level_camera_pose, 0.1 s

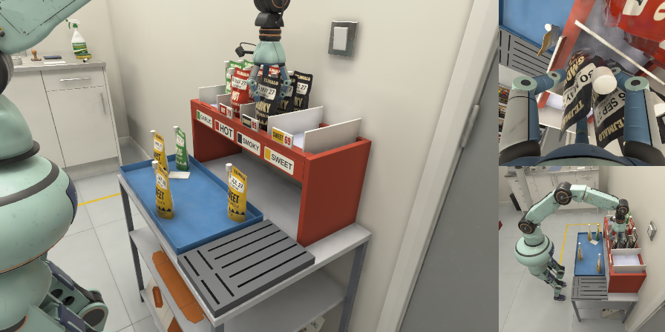R 56 214 905, 0 100 0, 82 0 57, 53, tips 0 -34 146, 30 17 146, -30 17 147. Base. Camera 571, 1 44 90, 100 -2 0
R514554476500600500582500557053t500500500i500500500m500500500 B500500500

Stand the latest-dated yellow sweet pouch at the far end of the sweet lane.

R514548476500600500582500557053t500499500
